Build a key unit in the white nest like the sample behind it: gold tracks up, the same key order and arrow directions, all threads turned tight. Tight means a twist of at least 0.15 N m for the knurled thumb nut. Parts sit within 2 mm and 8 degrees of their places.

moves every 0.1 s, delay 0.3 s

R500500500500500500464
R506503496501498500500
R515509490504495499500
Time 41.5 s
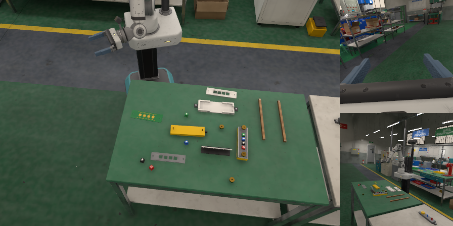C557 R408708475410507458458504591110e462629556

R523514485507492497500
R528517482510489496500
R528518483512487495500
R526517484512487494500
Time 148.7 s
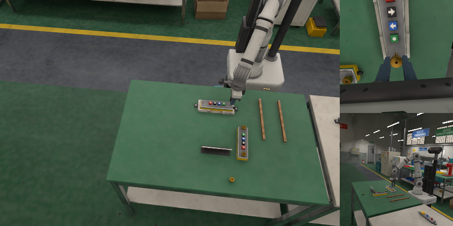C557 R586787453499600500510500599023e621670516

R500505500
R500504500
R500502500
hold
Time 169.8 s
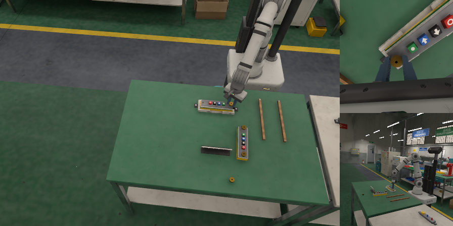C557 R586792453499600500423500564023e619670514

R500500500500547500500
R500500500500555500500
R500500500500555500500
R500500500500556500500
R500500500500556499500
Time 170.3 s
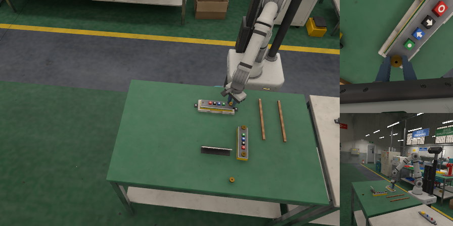C557 R586792453499600500458500591022e619670514

R500500500500556499500
R500500500500556500500
R500500500500556500500
R500500500500556500500
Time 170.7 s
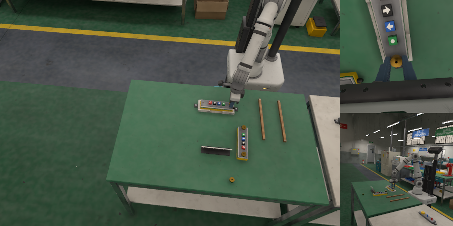C557 R586792452499600500539500592023e619671514

R500500500500556500500
R500500500500556500500
R500500500500556500500
R500500500500556500500
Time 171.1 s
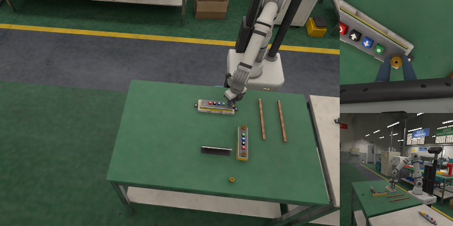C557 R586792452499600500594501533022e619671514

R500500500500556500500
R500500500500556500500
R500500500500556500500
R500500500500556500500
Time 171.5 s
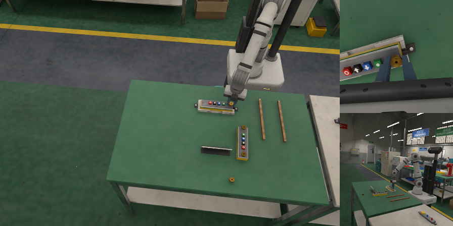C557 R586792452499600500588501452022e619671513

R500500500500556500500
R500500500500556500500
R500500500500556500500
R500500500500556500500
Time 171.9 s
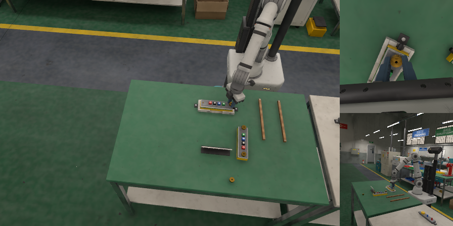C557 R586792452499600500523500403022e619671513

R500500500500556500500
R500500500500556500500
R500500500500556500500
R500500500500556500500
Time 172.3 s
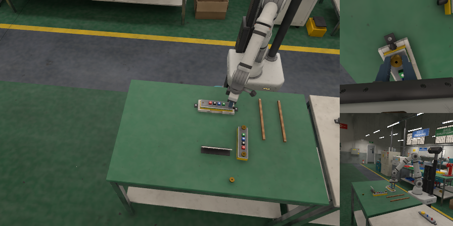C557 R586792452499600500443500418022e619671513

R500500500500556500500
R500500500500552500510
R500500500500532500509
R500500500500512500500
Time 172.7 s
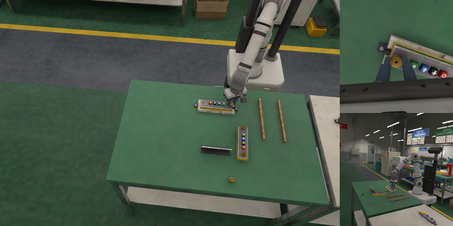C557 R586792453500600500401500487022e619671513

hold
R500500500500496500500
R500500500500476500500
R500500500500456500500
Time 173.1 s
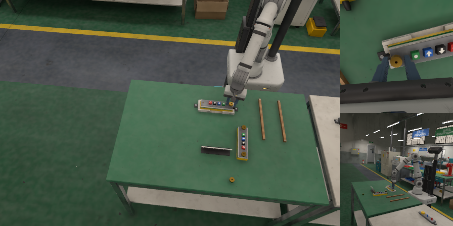C557 R586792452500600500404500527031e619671513

R500500500500447500500
R500500500500445500500
R500499500500445500500
R500499500500445500500
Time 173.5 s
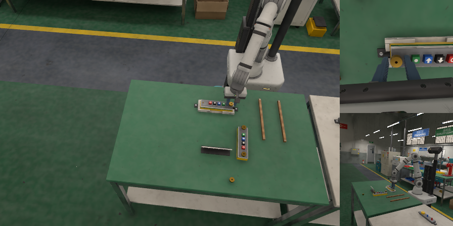C557 R586792452500600500401500483031e619671513

R500500500500445500500
R500500500500445500500
R500500500500445500500
R500500500500445500500
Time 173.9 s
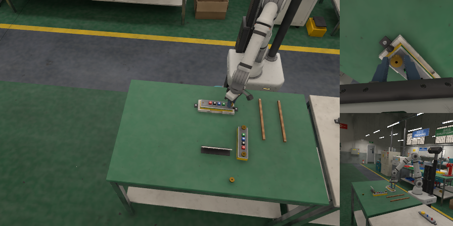C557 R586792452499600500445500416031e619671513

R500500500500445500500
R500500500500445500500
R500499500500445500500
R500499500500445500500
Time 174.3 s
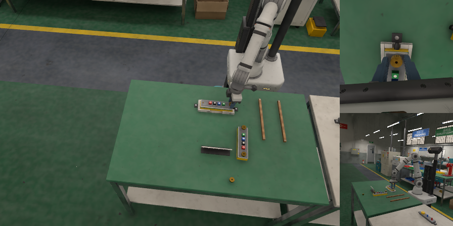C557 R586792452499600500524500403031e619671513

R500500500500445500500
R500500500500444500500
R500500501500444500500
R500500501500445500500
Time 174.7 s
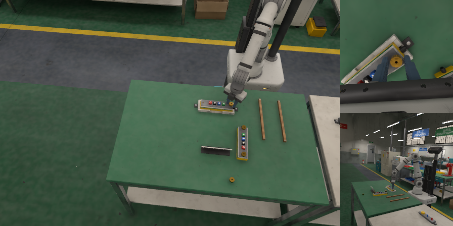C557 R586792452499600500588500452031e619671514

R500500500500445500500
R500500500500445501500
R500500500500445501500
R500499500500445500500
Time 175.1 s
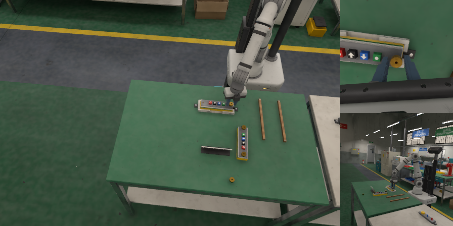C557 R586792453500600500595500532031e619671513

R500500500500445500500
R500500500500449500500
R500500500500468500500
R500500500500488500500
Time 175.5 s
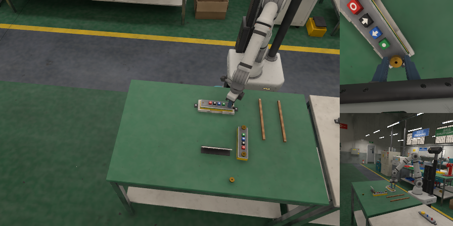C557 R586792452500600500540500591031e619671514

hold
R500499500500500500469
hold
hold
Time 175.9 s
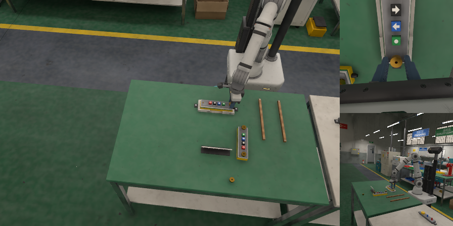C557 R586792452500600500502500600031e619671513

hold
R500500500
hold
hold
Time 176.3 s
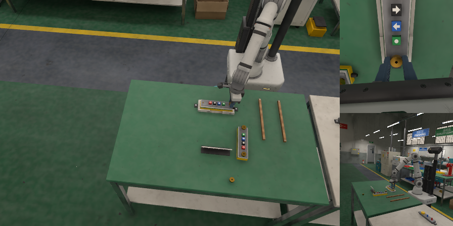C557 R586792452500600500502500600023e619671514

R500500500500521500500
R500500500500542500500
R500501500500550500500
R500501500500550500500
R500501500500551500500
R500501500500551500500
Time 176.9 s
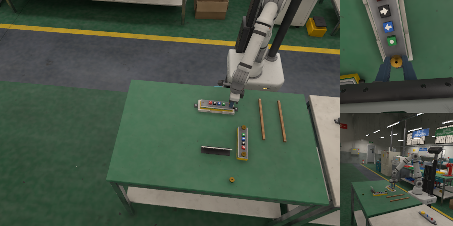C557 R586792452500600500541500591023e619671514

R500501500500550500500
R500501500500550500500
R500501500500550500500
R500501500500551500500
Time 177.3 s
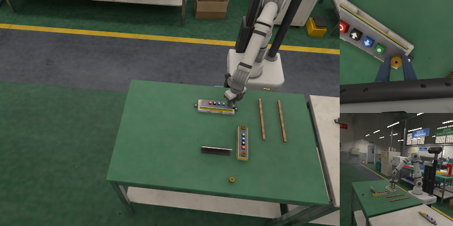C557 R586792452499600500592501538023e619671514

R500501500500551500500
R500501500500550500500
R500501500500550500500
R500501500500551500500
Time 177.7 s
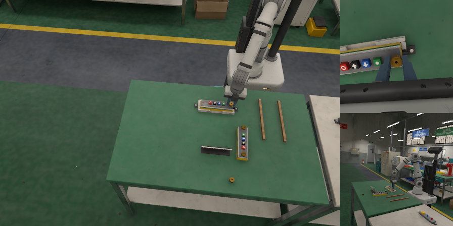C557 R586792452499600500593501464023e619671513

R500501500500551500500
R500501500500550500500
R500501500500550500500
R500501500500551500500
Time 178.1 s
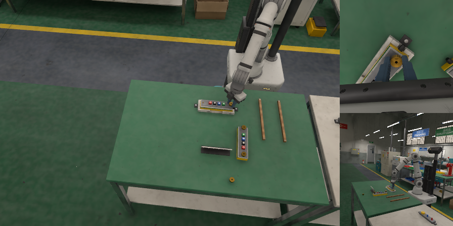C557 R586792452499600500543500410023e619671513

R500501500500551500500
R500501500500547500500
R500500500500530500500
R500500500500512500500
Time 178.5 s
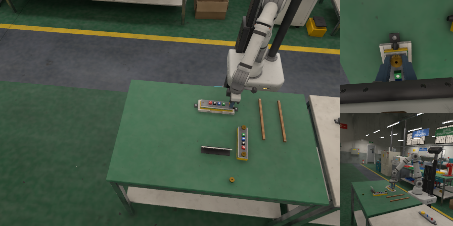C557 R586792452499600500470500404023e619671513

hold
hold
R500500500500523500500
R500500500500541500500
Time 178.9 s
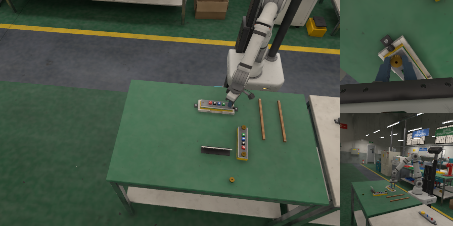C557 R586792452499600500439500421023e619671513

R500500500500530500500
R500500500499511500500
hold
R500500500500501500500
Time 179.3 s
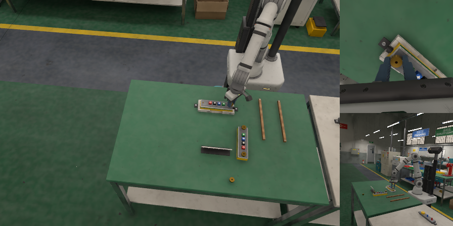C557 R586792452499600500415500447023e619671513

hold
hold
R500500500500500500510
hold
hold
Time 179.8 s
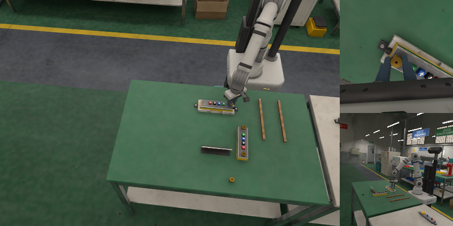C557 R586792452499600500413499450022e619671513

hold
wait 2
R500491500
R500481498
R498474486499500499500
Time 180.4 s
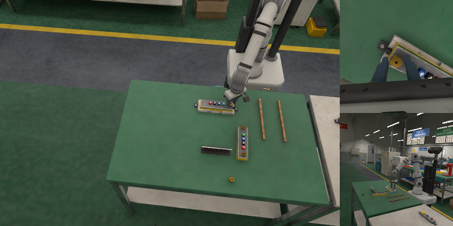C557 R586792452499600500413499450032e619671513

R496472472497499498510
R494479458493498496500
R494488449490497495500
R493496444489497494500
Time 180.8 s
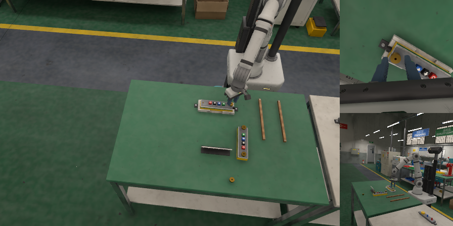C557 R585784448500600499413500450032e620670515

R493499444489497493500
R493499444488497492500
R493499444487496492500
R493499444488496493500
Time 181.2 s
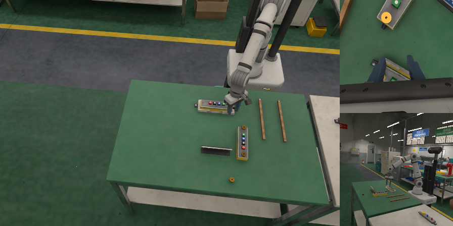C557 R583779426509599485415500447042e614674504

R493499445488497493500
R494499444488497492500
R493498445488497492500
R493498445488497492500
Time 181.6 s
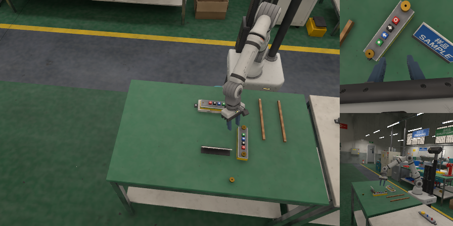C557 R580779402521593470418500442042e606681491

R493498445488497491500
R493498445489496491500
R493499445489496491500
R493505447489497491500
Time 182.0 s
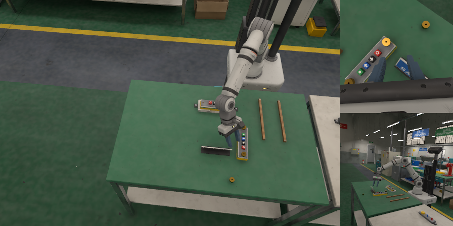C557 R578778378534584457421500438042e598693477

R494513452489498492500
R496524466492498494500
R498531482495499496500
R498528493497500498500
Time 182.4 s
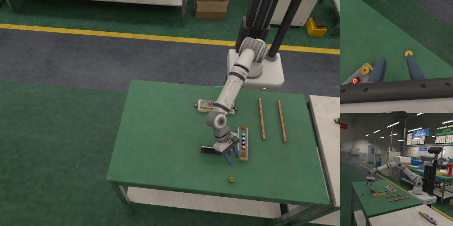C557 R575779355547571447425500434042e590711463

R499520498
R500511500
hold
hold
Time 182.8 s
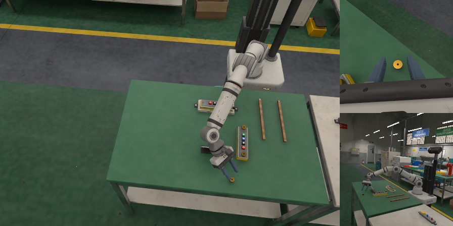C557 R574791348551565444426500433042e587721458

hold
R503508497
R506517493
R506520494
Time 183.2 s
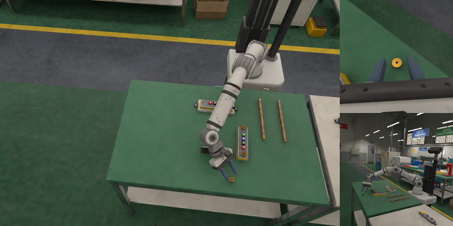C557 R574793348551565444426500433042e587721457

R502515498
R500508500
hold
hold
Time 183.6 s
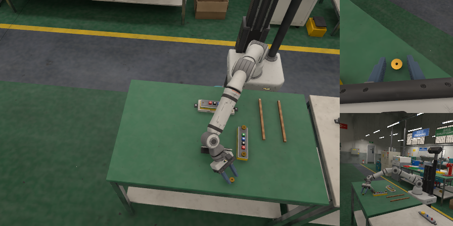C557 R576799346551565444426500433042e587725455

R500499500500500500460
R500499500500500500460
R500500500500500500460
R500500501500500500464
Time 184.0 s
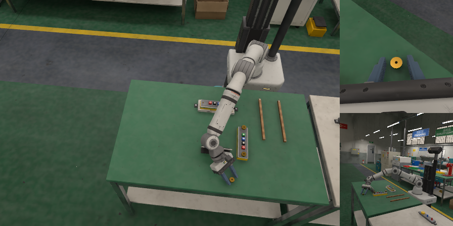C557 R576801346551565444426500433042e587726455

hold
hold
hold
hold
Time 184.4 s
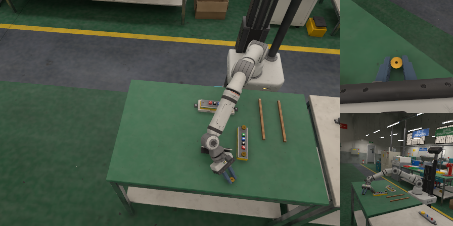C557 R576801346551565444426500433023e587726455

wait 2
R500491500
R500481500
R500467501500501500500
R499459505500503500500
R495460520500506500500
